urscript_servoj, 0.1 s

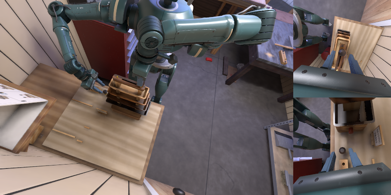R joints 63 75 -83 114 -74 61 -70, 355 -241 80, -8 52 -85, 99 16 0, 42. L joints 139 13 -112 91 -43 84 154, 392 10 387, 0 0 -100, 100 -3 0, 42. Torso joints 468. Base. Camera 682 63 828, -44 -2 -90, -30 95 12
servoj([1.0921, 1.3019, -1.4508, 1.9847, -1.2859, 1.0634, -1.2292]) # right
rq_move(159) # right
servoj([2.4234, 0.2209, -1.9497, 1.5805, -0.7424, 1.4714, 2.6886]) # left
rq_move(157) # left
set_torso([0.468])
set_base([0.000, 0.000, 0.0000])

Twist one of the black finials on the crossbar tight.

servoj([2.4054, 0.2218, -1.9626, 1.6041, -0.7522, 1.4420, 2.7043]) # left
set_base([0.000, 0.000, 0.0002])
